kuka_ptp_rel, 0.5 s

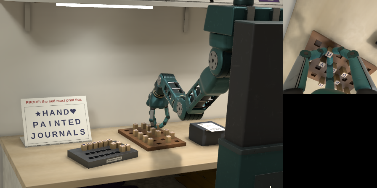R joints 7 43 66 4 -65 167, 684 -76 43, 9 -9 -99, -99 -8 -8, 18, tips 0 -18 152, 15 8 152, -15 8 152. Torso joints 623. Base. Camera -1148 892 649, 88 -42 -22, -42 -90 5

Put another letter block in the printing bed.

PTP_REL {A1 0.00, A2 0.35, A3 1.07, A4 -0.05, A5 -1.41, A6 0.11}
GRIP(3.1)
SET_middle({middle_x -1.1, middle_y 0.5, middle_z 0.0})
